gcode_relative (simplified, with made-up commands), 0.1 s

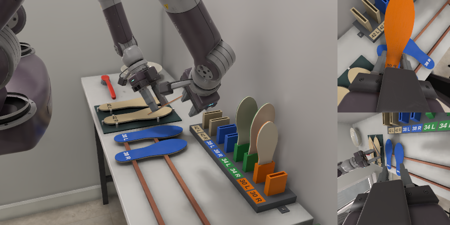R 486 -85 225, 8 66 -74, 19 -74 -64, 34. L 476 151 119, 33 -52 -79, -84 -54 0, 41. Base. Camera 169 -790 598, 30 84 -46, 94 -34 0

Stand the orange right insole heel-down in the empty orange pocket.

T2 G91 G1 X-1.2 Y-24.4 Z-1.7 A-2.0 B-1.0 C-3.5 S35.7
